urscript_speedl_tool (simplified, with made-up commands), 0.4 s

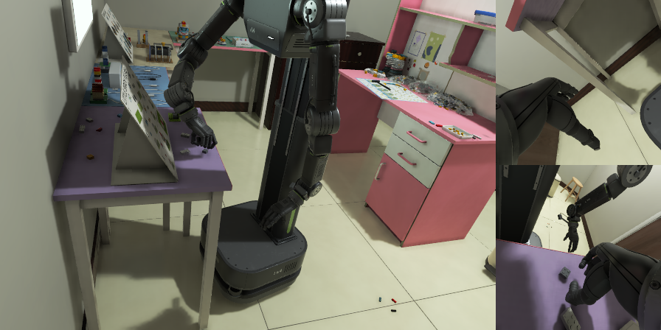R -83 578 1043, 0 100 0, 94 0 -33, 16, tips 14 19 91, 14 59 91, 5 37 62, -8 34 55, -18 33 50. L 206 822 963, -14 97 -19, 88 21 43, 81, tips 13 10 103, 18 -89 104, 3 -90 105, -11 -90 102, -24 -88 86. Base. Camera 1361, 7 51 86, 99 -13 0

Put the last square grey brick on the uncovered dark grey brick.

right: speedl(in_tool([0.030, 0.009, 0.043, -0.02, -0.02, 0.11]), a=5)
right: rq_move(203)
right: set_thumb([0.000, 0.000, 0.000])
right: set_index([0.000, 0.000, 0.000])
right: set_middle([0.000, 0.000, 0.000])
right: set_ring([0.000, 0.000, 0.000])
right: set_little([0.000, 0.000, 0.000])
left: speedl(in_tool([0.000, 0.000, 0.000, 0.00, 0.00, 0.00]), a=5)
left: rq_move(0)
left: set_thumb([0.000, 0.000, 0.000])
left: set_index([0.000, 0.000, 0.000])
left: set_middle([0.000, 0.000, 0.000])
left: set_ring([0.000, 0.000, 0.000])
left: set_little([0.000, 0.000, 0.000])
set_base([0.000, 0.000, 0.000])
